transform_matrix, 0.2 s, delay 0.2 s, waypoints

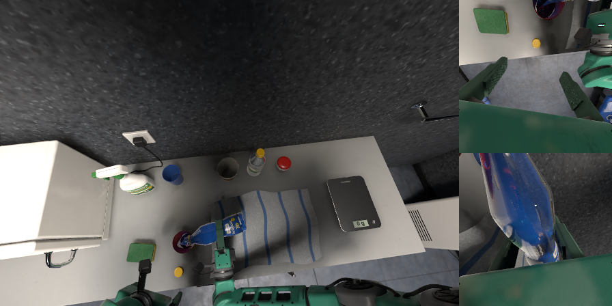R 301 3 127, 97 -25 -2, -1 -10 100, 55. L 184 216 217, 0 0 -100, -59 -81 0, 104. Base. Head -22 68. Camera 253 -21 864, 35 -14 -93, -37 -93 0
right matrix: 0.251 -0.010 0.968 0.301 0.963 -0.098 -0.251 0.003 0.097 0.995 -0.015 0.127; gripper: 0.055
left matrix: 0.809 -0.587 0.003 0.184 -0.587 -0.809 -0.002 0.216 0.004 -0.001 -1.000 0.217; gripper: 0.104
base: 0.000 0.000 0.000
head: -0.382 1.186

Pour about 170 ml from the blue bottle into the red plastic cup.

right matrix: 0.252 -0.005 0.968 0.301 0.966 -0.061 -0.252 0.003 0.060 0.998 -0.011 0.132; gripper: 0.051
left matrix: 0.810 -0.587 -0.001 0.184 -0.587 -0.810 0.003 0.216 -0.003 -0.002 -1.000 0.217
